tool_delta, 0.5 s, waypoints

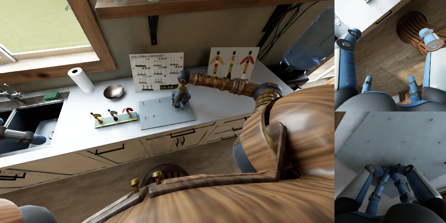R 98 718 516, 0 100 0, -30 0 95, 10, tips 0 -15 179, 15 0 179, 0 15 179, -15 0 179. L -412 264 41, 0 100 0, 90 0 44, 195, tips 0 110 179, 110 0 179, 0 -110 179, -110 0 179. Base. Camera 748, 0 84 54, 100 0 0

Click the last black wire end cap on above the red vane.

R500500501500500500490t500524484i465500474m500465474r534500474 L500500500r500500500 B500500500
